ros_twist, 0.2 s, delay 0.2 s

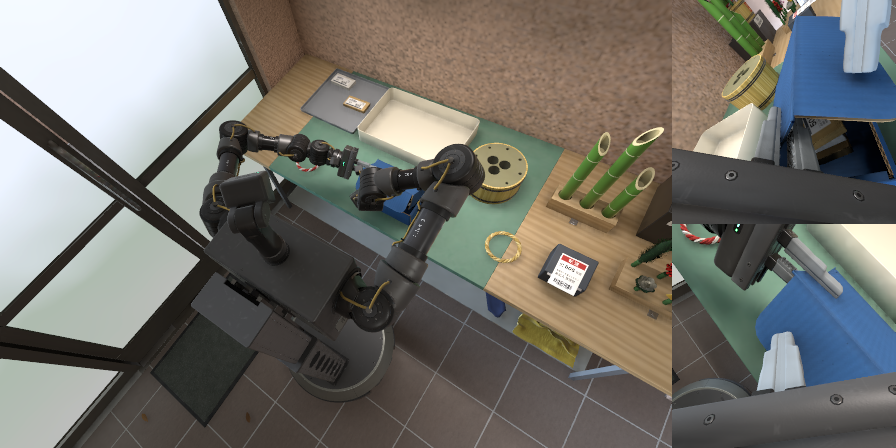R 453 20 159, 49 46 -74, 83 -50 24, 0. L 534 38 149, 21 -95 -23, -63 4 -78, 8. Base. Camera -74 -412 1217, 30 37 -88, 53 -83 -17

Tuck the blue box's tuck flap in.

right_twist: {linear: {x: 0.048, y: -0.003, z: -0.048}, angular: {x: 0.00, y: 0.00, z: 0.00}}
right_gripper: {position: 0.000}
left_twist: {linear: {x: -0.008, y: 0.003, z: -0.009}, angular: {x: -0.03, y: -0.13, z: 0.01}}
left_gripper: {position: 0.006}
cmd_vel: {linear: {x: 0.000, y: 0.000}, angular: {z: 0.00}}
